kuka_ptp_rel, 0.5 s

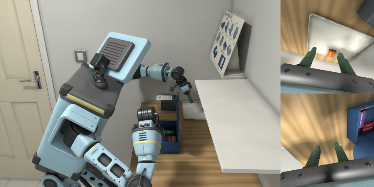R joints 86 32 -46 135 70 -115 85, 403 -122 136, 25 18 -95, 1 98 19, 40. L joints 116 67 -85 90 77 -71 31, 606 459 116, 42 3 -91, -10 99 -2, 62. Torso joints 382. Base. Camera 414 -1124 865, -8 91 -41, 100 7 -4

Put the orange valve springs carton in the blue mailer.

L: PTP_REL {A1 -0.61, A2 -17.18, A3 3.05, A4 -36.05, A5 2.99, A6 1.89, A7 -17.75}
L: GRIP(61.3)
